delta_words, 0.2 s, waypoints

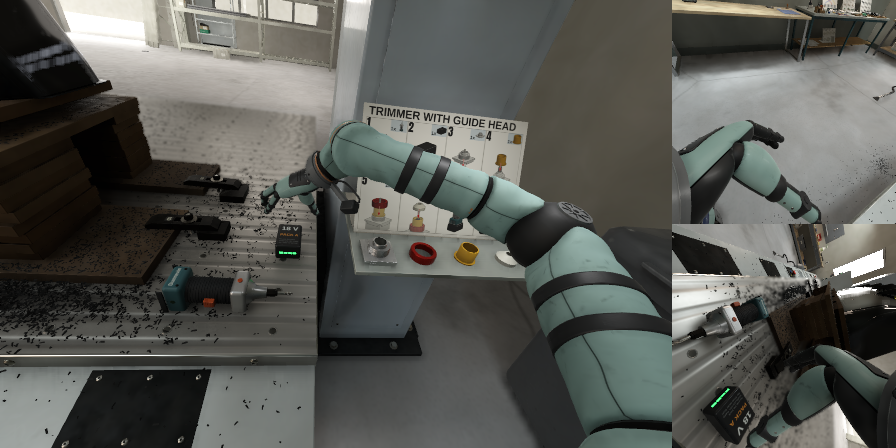R -54 304 453, -3 91 42, -100 0 -7, 81, tips 13 -10 103, 18 89 104, 3 90 105. L -527 231 -111, -67 67 33, 5 -40 91, 81, tips 13 10 103, 18 -89 104, 3 -89 105. Base. Head -24 20. Camera 485, 7 59 81, 99 -12 0

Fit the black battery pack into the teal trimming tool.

R down 2 away 1t500503500i500498501m500500500 L right 1 away 2 ccw 1t500497500i500503500m500503500 B500500500
